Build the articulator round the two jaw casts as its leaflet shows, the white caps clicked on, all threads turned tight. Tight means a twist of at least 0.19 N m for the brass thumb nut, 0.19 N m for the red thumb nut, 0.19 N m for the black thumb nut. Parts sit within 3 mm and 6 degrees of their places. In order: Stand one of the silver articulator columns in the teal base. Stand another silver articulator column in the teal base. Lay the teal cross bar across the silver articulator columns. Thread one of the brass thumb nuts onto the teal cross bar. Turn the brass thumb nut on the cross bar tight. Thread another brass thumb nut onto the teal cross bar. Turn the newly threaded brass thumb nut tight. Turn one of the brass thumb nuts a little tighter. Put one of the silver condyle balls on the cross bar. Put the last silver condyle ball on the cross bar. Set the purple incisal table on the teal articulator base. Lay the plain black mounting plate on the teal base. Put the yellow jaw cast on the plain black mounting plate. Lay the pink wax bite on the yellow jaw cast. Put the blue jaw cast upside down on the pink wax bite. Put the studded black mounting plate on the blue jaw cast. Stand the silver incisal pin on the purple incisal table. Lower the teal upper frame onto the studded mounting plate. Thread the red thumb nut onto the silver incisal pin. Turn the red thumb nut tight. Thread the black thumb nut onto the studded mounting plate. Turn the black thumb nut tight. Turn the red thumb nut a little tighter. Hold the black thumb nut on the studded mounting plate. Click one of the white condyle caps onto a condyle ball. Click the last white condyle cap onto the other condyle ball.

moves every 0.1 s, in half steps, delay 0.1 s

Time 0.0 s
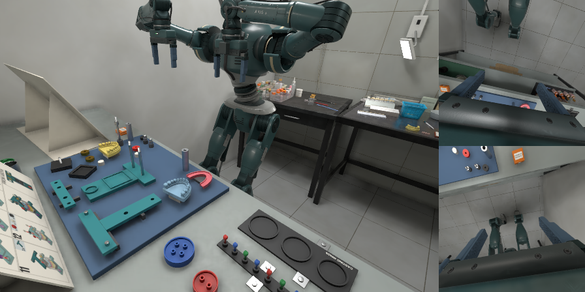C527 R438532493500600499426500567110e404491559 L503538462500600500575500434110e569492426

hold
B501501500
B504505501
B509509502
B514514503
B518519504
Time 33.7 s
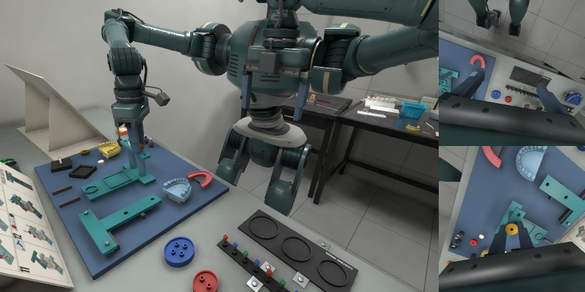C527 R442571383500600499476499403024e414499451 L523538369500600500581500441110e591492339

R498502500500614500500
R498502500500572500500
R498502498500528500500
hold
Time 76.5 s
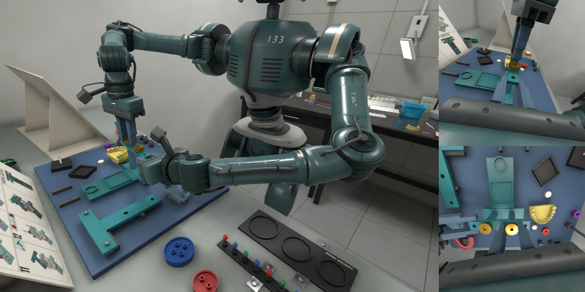C527 R432570392500600499428501569024e409508464 L446576379430526567569500572022e559550345

R500500500500616500500
R500500500500616500500
R500500500500616500500
R500500500500616500500e502490498
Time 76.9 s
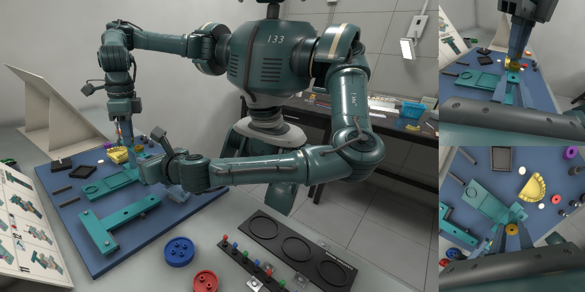C527 R432571392500600499503501600024e409507464 L446576379430526567569500572022e559550345

R500500500500616500500
R500500500500616500500
R500500500500616500500
R500500500500614500500e502492498
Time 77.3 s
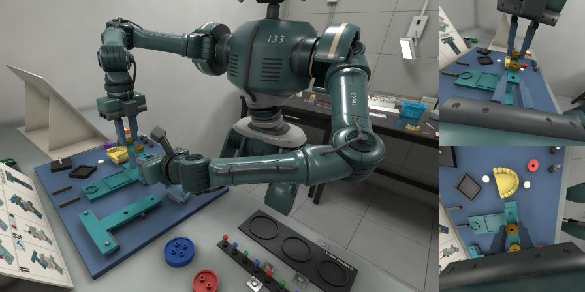C527 R432571392500600499577501564024e409505464 L446576379430526567569500572022e559550345

R500500500500614500500
R500500500500616500500
R500500500500616498500
R500500500500616498500e502494498
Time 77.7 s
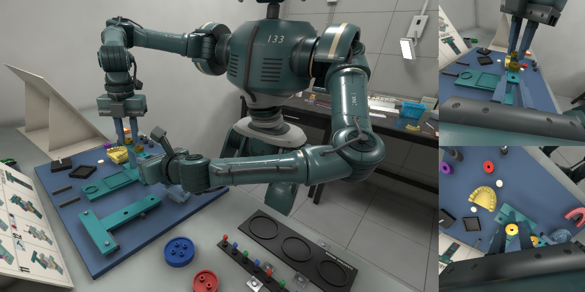C527 R432571392500600499599500486024e409504464 L446576379430526567569500572022e559550345

R500500500500616500500
R500500500500616500500
R500500500500616500500e502494498
R500500500500616500500
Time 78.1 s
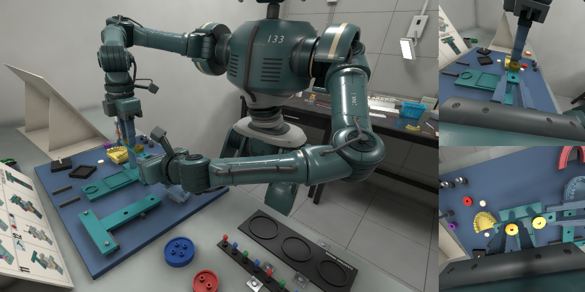C527 R433571392500600499555499417024e410503463 L446576379430526567569500572022e559550345

R500500500500616500500
R500500500500616500500e502488500
R500500500500616500500
R500500500500616500500
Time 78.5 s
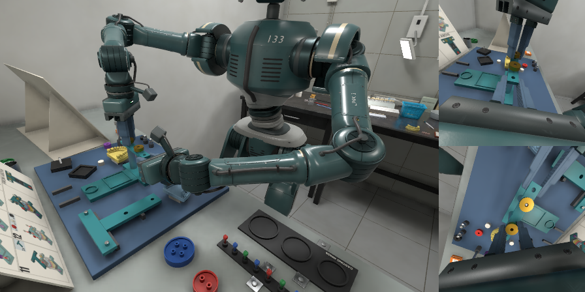C527 R433571392500600499475499403024e410501463 L446576379430526567569500572022e559550345

R500500500500616500500
R500500500500592500500
R500500500500546498500
hold
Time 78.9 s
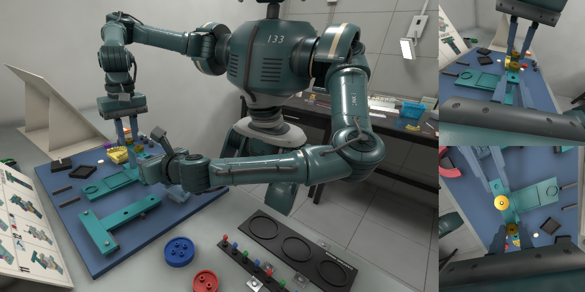C527 R433571392500600499418499443024e410501463 L446576379430526567569500572022e559550345

R500500500500502500500
hold
hold
hold
